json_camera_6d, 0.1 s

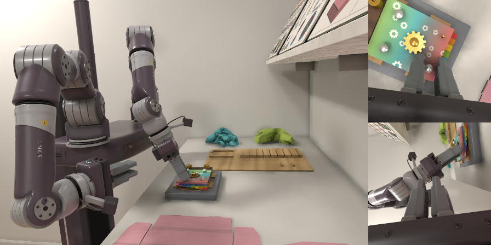R -128 109 684, 58 -18 79, 7 98 17, 12. L -1 156 874, 48 86 17, 5 16 -99, 21. Base. Camera 356, -6 -98 -16
{"right": {"position": [-0.128, 0.109, 0.684], "rotation": [0.809, 0.046, -0.586, 0.071, 0.982, 0.175], "gripper": 0.012}, "left": {"position": [-0.001, 0.156, 0.874], "rotation": [0.875, -0.482, -0.030, 0.055, 0.160, -0.986], "gripper": 0.021}, "base": [0.000, 0.000, 0.000]}

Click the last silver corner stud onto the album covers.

{"right": {"position": [-0.128, 0.109, 0.684], "rotation": [0.809, 0.046, -0.586, 0.071, 0.982, 0.175], "gripper": 0.012}, "left": {"position": [-0.001, 0.156, 0.874], "rotation": [0.875, -0.483, -0.028, 0.057, 0.160, -0.985], "gripper": 0.027}, "base": [0.000, 0.000, -0.001]}
